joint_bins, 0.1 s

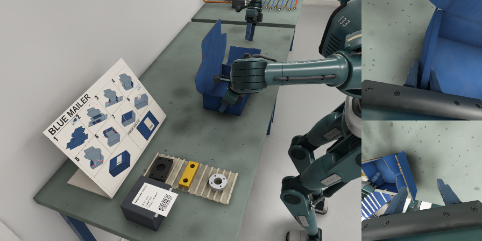R joints 78 66 -80 91 115 -77 22, 470 -292 130, 0 52 -85, -3 -85 -52, 66. L joints 98 31 -125 112 54 -57 97, 473 122 24, 44 -2 -90, -1 -100 2, 16. Torso joints 415. Base. Camera 195 972 773, 37 -65 -67, -91 -40 -11

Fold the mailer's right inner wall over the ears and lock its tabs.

124 128 128 128 130 132 126 153 128 128 128 128 128 128 128 37 128 128 128 128
